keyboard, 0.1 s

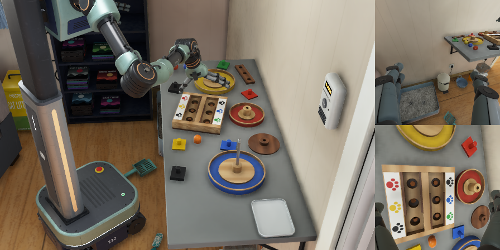R 76 1099 1589, 34 93 13, 93 -32 -17, 126, tips 0 -102 125, 12 99 131, -12 100 130. L -333 1075 2238, 93 34 -17, -21 8 -98, 126, tips 0 75 145, 12 -74 147, -12 -74 147. Base. Camera 1213, 0 63 78, 100 0 0

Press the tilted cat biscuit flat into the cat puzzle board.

R> d2 f1 s2 k1 q4 j1
